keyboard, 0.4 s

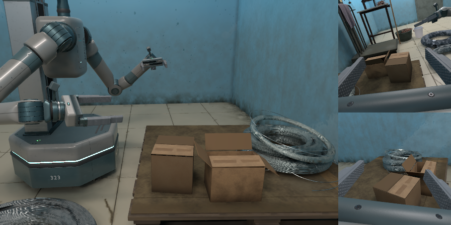R -200 253 892, 87 9 48, 44 29 -85, 128. L -87 186 1571, 14 9 -99, -99 11 -13, 128. Camera 772, 0 29 96, 100 0 0

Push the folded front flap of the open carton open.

R> d91 f18 w11 k4 e2 j5
